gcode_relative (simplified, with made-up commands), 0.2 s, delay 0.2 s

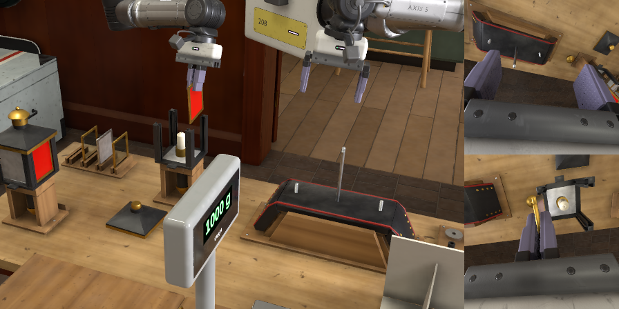R 427 72 1134, 32 18 -93, 50 -87 0, 3. L 384 455 1243, 15 -1 -99, 63 -77 10, 94. Base. Camera 1217 1155 1681, -56 -67 -48, -77 63 2

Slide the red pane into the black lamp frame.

T1 G91 G1 X-0.5 Y0.4 Z-0.4 A0.0 B0.0 C0.0 S0.3
